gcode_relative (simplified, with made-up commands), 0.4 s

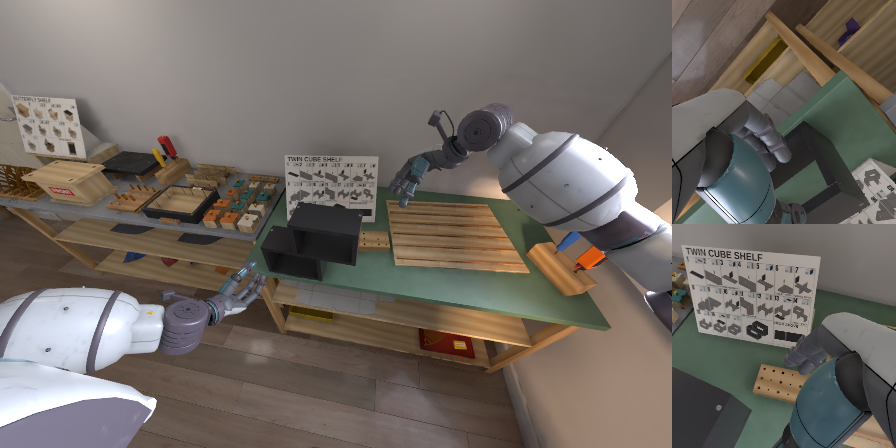R 672 -77 360, -35 45 -82, 93 11 -34, 117, tips 21 -10 153, 30 127 155, 6 127 155. L 474 336 144, 97 -23 -1, 1 0 100, 50, tips 21 -23 153, 30 -93 154, 6 -93 154. Base. Camera 128 14 756, 70 12 -71, 17 -99 0

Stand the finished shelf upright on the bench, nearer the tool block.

T1 G91 G1 X-16.1 Y93.5 Z2.8 A-9.2 B-5.8 C-0.6 S116.5
T2 G91 G1 X0.0 Y0.0 Z0.0 A0.0 B0.0 C0.0 S50.2
